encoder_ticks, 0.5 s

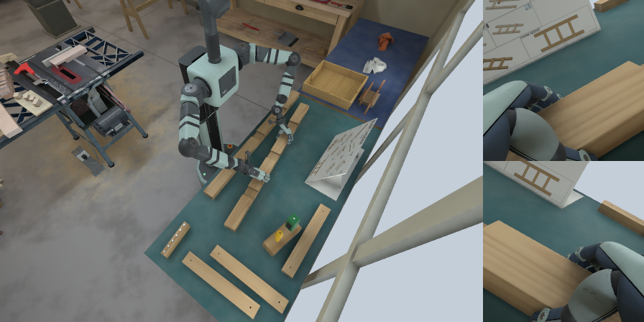R joints 86 56 50 101 1 12 -53, 505 -199 21, -1 45 -89, 100 8 3, 58, tips 13 5 105, 18 75 105, 3 75 105, -11 76 102. L joints 89 34 44 111 2 44 -27, 481 76 21, 8 -45 -89, -99 -11 -3, 59, tips 13 -2 105, 18 -73 105, 4 -74 105, -11 -74 102. Torso joints 812. Base. Camera 818 -790 1206, -33 42 -84, 81 59 -2
3023,2686,2621,3197,2056,2185,1442,58,13,5,105,18,75,105,3,75,105,-11,76,102,3061,2434,2546,3309,2069,2550,1737,59,13,-2,105,18,-73,105,4,-74,105,-11,-74,102,812,0,0,2048

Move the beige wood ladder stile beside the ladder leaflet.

3056,2704,2621,3227,2083,2192,1451,43,17,50,91,17,49,101,3,62,103,-10,69,102,3090,2446,2555,3339,2104,2554,1759,43,16,-46,95,17,-47,101,3,-59,103,-10,-67,102,812,0,0,2048
